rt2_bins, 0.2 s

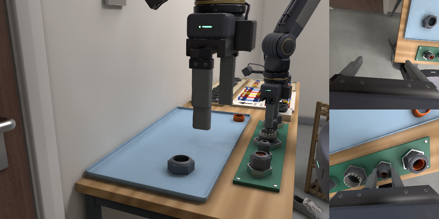R 303 -106 872, 0 0 -100, -19 -98 0, 32. L 341 413 1051, 0 0 -100, 0 -100 0, 110. Base. Camera 240 806 1164, 39 -88 -28, -91 -41 -1

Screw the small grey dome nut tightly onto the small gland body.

0 128 128 127 129 128 45 203 128 128 128 128 128 128 0 128 128 128
